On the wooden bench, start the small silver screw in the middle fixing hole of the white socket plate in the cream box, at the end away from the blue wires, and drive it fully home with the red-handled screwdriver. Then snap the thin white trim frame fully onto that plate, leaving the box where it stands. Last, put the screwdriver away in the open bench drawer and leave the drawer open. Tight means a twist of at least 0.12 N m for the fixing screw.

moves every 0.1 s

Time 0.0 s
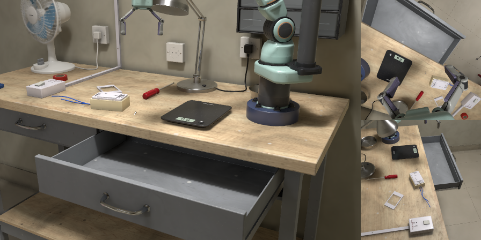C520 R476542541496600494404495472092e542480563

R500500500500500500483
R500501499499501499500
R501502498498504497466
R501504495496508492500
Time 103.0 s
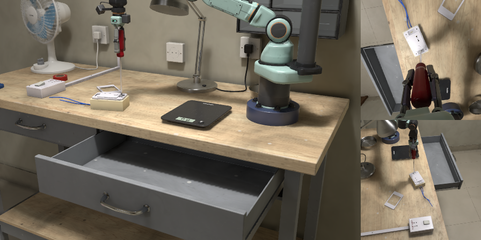C520 R452560597499600501538500593027e514514590

R500510500499564499500
R501510500499575499500
R501510499499579499500
R501510499499580499500
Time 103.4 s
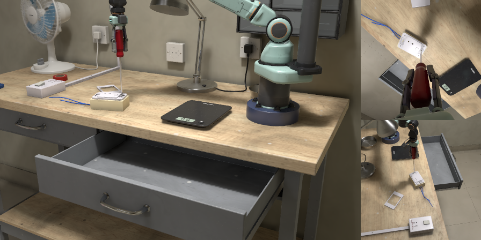C520 R452560597499600500588501548027e515508587

R501510499499581499500
R500510499499581499500
R500510499499581499500
R500510499499581499500
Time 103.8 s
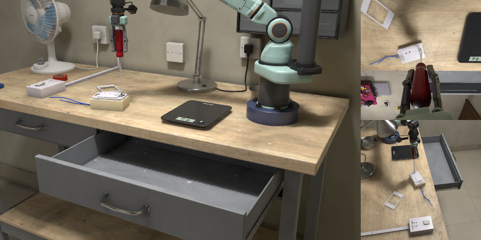C520 R451561597499600500595501468027e517504585

R500510499499580499500
R501510499499581499500
R501510499499581499500
R501510500499581499500
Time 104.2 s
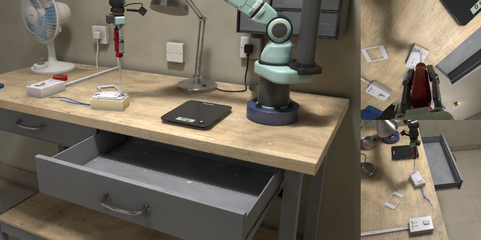C520 R451561596499600500540501408027e518503584

R500510500499580499500
R500510500499580499500
R500510500499581499500
R500510500499581499500
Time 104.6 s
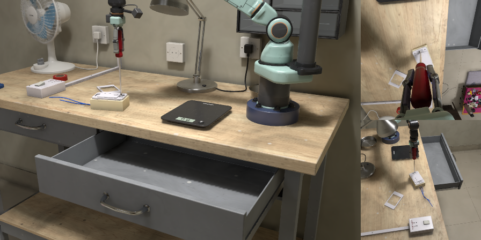C520 R451561596499600500460500408027e518503583

R501510500499581499500
R501510500499581499500
R501510500499581499500
R501510500499581499500
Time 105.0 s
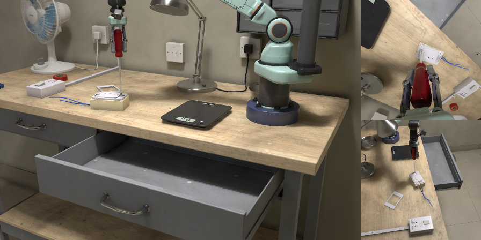C520 R451561597499600501406499467027e516506583

R501510500499581499500e487524495
R501510500499581499500
R501510501499581500500
R501510500499580500500
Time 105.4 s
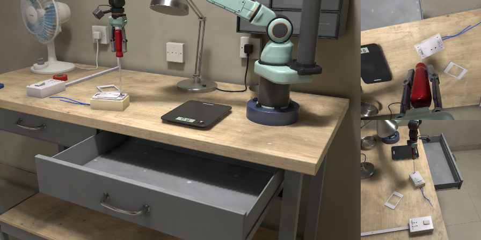C520 R451561597499600500412499548027e512512581

R501510500499580500500
R500510500499580499500
R500510500499581499500
R500510499499577499500
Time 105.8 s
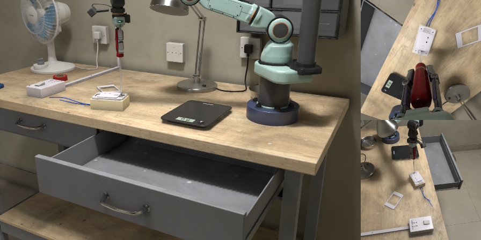C520 R451561597499600500475500597027e510518579

R500509499500558499500
R500509499500535499500
hold
hold
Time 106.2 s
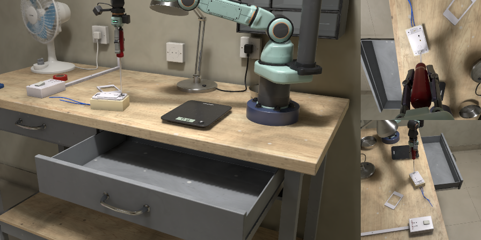C520 R452561597499600500523500597027e509520579

hold
hold
R500509500500490499500
R500509500500480500500
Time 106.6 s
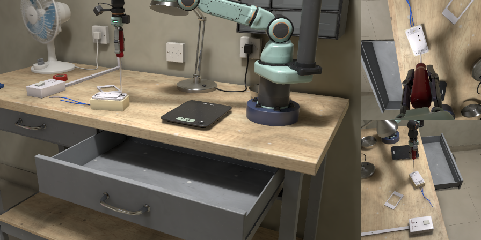C520 R452561597499600500524500597027e509520579

R501505500500479500500
R502500499500483501500
R501497499500483501500
R501495499501475500500
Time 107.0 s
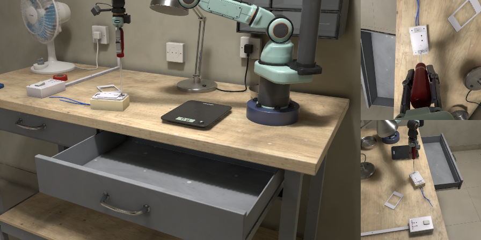C520 R452561597498600500504500600027e510519579

R500494500501458500500e503491501
R500494500501442500500
R499497500501430500500
R499498500501424500500
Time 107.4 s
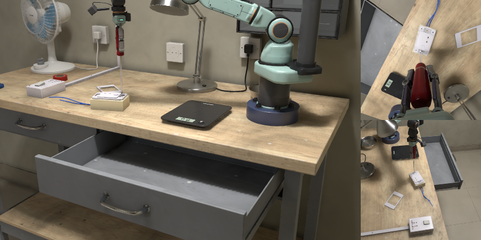C520 R452559597499600500455499589027e511515579

R499499500501422500500
R499499499501421500500
R500499499501420500500
R500499499501420500500
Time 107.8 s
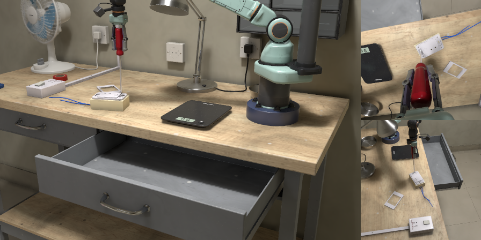C520 R452559597499600500404499529027e514509581

R500499499501420500500
R500500499501421500500
R500500499501421500500
R501500499501421500500
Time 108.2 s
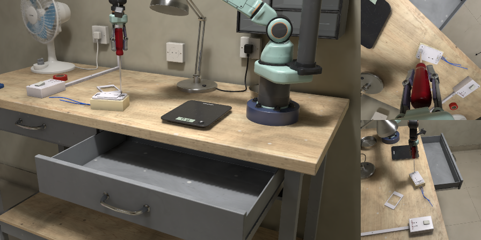C520 R451559596498600500414499448027e517504583

R501500500501421500500
R501500500501420500500
R501500500501420500500
R501499500502420500500
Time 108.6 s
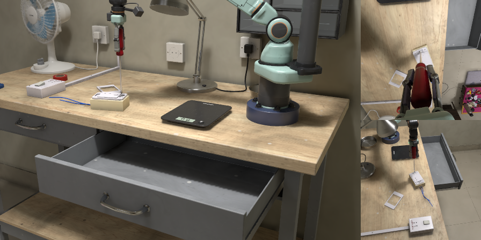C520 R452559596498600500481500402027e519502584

R501499499502421500500
R501499499502421500500
R500500500501421499500
R500500500501420499500
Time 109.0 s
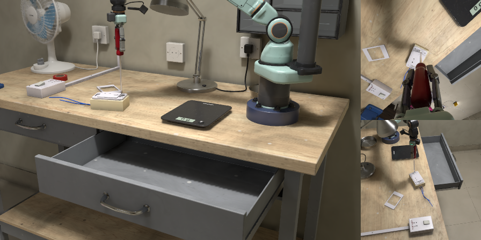C520 R452559596498600500559501419027e519501584

R501500500501420499500
R501500500501420500500
R501500501501421500500
R500500501501421500500
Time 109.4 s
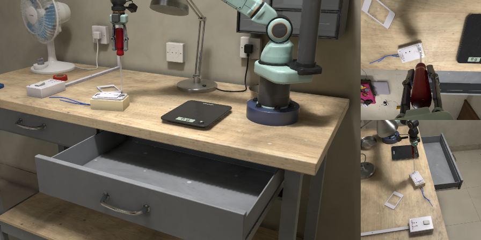C520 R452559596499600500599501489027e517504585

R500500501501421500500
R500500501501420500500e494514508
R500500501501420500500e494516509
R500500500501424500500e494517510
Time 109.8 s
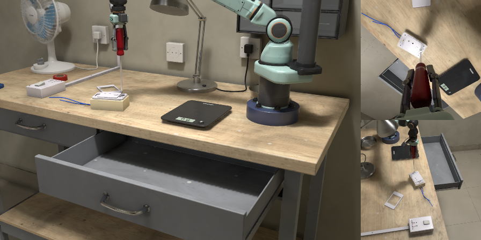C520 R452559597499600500575501566027e516508587

R500500500501443500500e495515508
Re497510505
hold
hold
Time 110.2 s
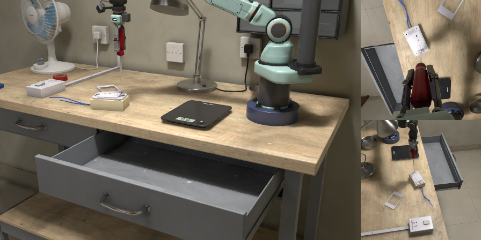C520 R452559597499600500535500594027e514512589

hold
hold
R500501500
R499502501
R499504501
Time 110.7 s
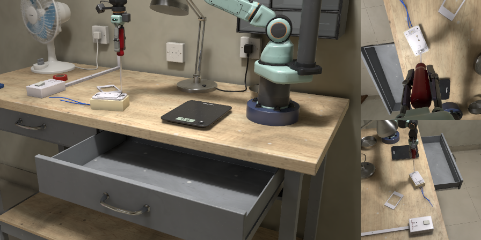C520 R452560597499600500534500594027e514512590

R499505500
R500505500
R499506500
R499507500
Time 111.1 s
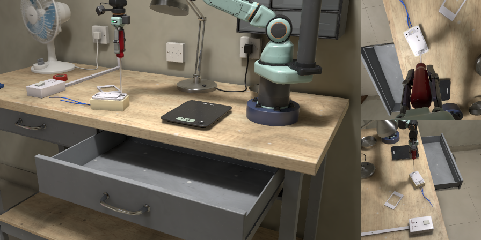C520 R452561597499600500534500594027e514513589

R498508500500503499500
R499508500500523499500
R499508500499545499500
R500508500499565499500
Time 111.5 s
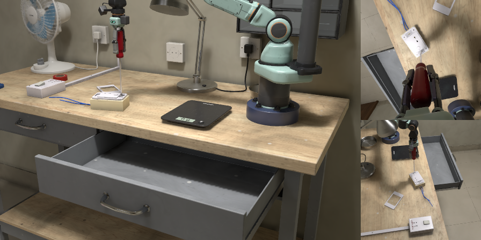C520 R451561597499600500555500583027e514512589

R500508500499575499500
R501508500499579499500
R501508500499580499500
R501508500499580499500
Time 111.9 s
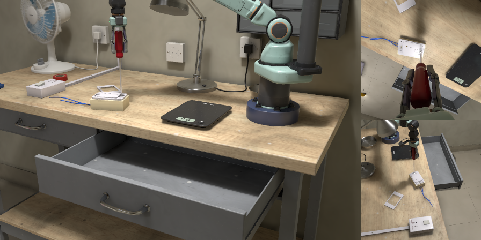C520 R451561597499600500598501518027e516507586

R501508500499580499500
R501508499499580499500
R501508499500581499500
R500508499500581499500
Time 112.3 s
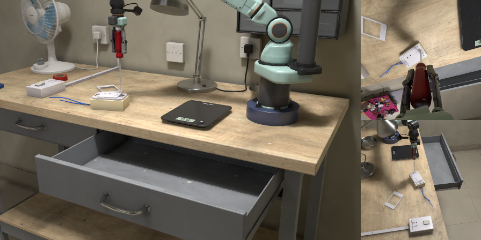C520 R451561597499600500580501441027e517504584

R500508499500581499500
R500508500499581500500
R501508500499581500500
R501508500499581500500
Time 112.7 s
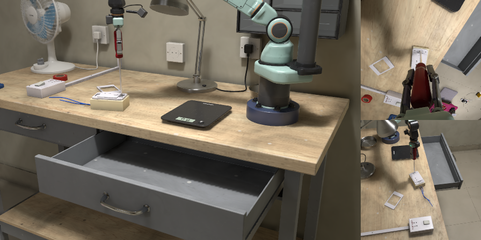C520 R451561597499600500511500401027e518503584

R501508500499581499500
R500508500499580499500
R500508500499580499500
R501508500499580499500
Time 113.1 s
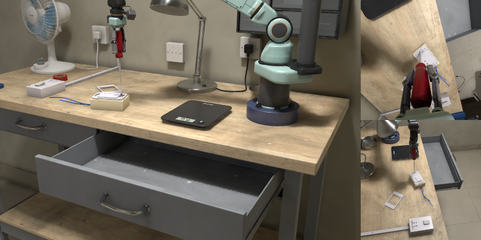C520 R451561597499600500434500424027e517505583

R501508500499581500500
R501508500499581500500
R501508500499581500500
R501508500499581500500
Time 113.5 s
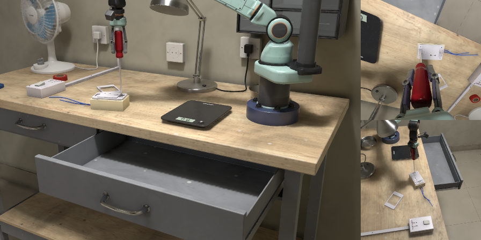C520 R451562597499600500400499497027e515508583

R500508500499581500500
R500508500499581500500
R500508500499581499500e487529492
R500508500499580500500e488529492
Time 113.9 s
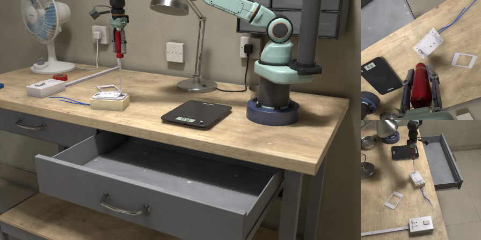C520 R451562597499600500430500572027e512513581

R500508499500580500500
R500508499500580500500
R500508499500577500500
R499508500500558500500
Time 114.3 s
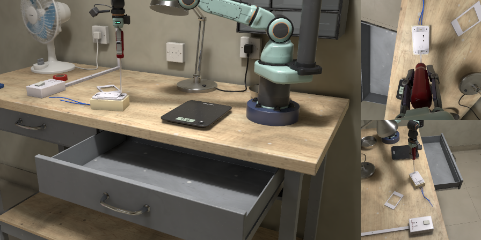C520 R452562597499600500504500600027e509519579

hold
R499508500500516499500
hold
hold
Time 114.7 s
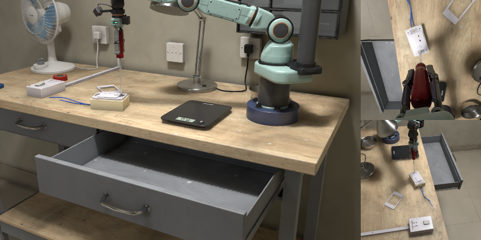C520 R451562597499600500524500597027e509521579

hold
hold
R500508500500489499500
R500508500500479500500
R501504500500479500500
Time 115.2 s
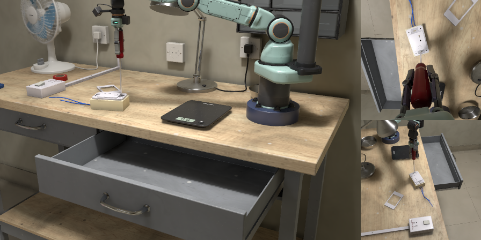C520 R451562597499600500517500598027e509521579

R502500500501484501500
R501497500501483501500
R501494500501476500500
R500493500501458500500e503490501
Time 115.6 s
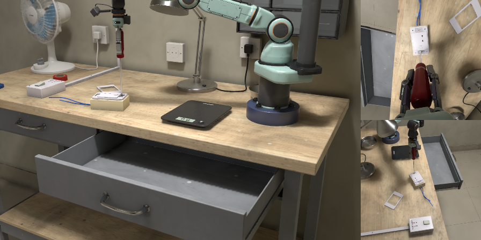C520 R452561597498600501497499600027e510519579

R500494500501442500500
R500496499501430500500
R500498499501424500500
R500499499501421500500
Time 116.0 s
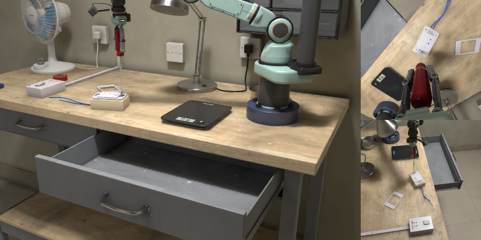C520 R452560597498600501438498579027e511514580

R499500499501420500500
R500499499501420500500
R500499499501421500500
R500499499501421500500
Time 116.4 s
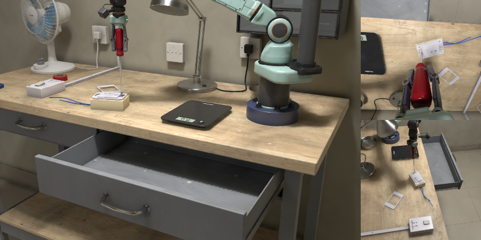C520 R452560597498600500400498507027e515508582

R500500499501421500500
R500500499501421500500
R501500500502421500500
R501500500502421500500
